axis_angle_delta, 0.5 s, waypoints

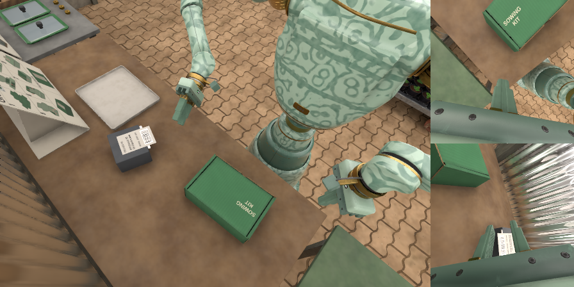R 476 -270 149, 88 30 -37, 41 -8 91, 30. L 435 205 215, 10 -14 -99, -82 -57 0, 0. Base. Camera 776 90 773, -43 -29 -85, -65 75 7

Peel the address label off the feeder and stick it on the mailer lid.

right position: 0.6 -8.0 -4.4; rotation: -0.22 -0.76 -0.61 11.9
left position: 0.0 0.0 0.0
base: 0.0 0.0 0.0
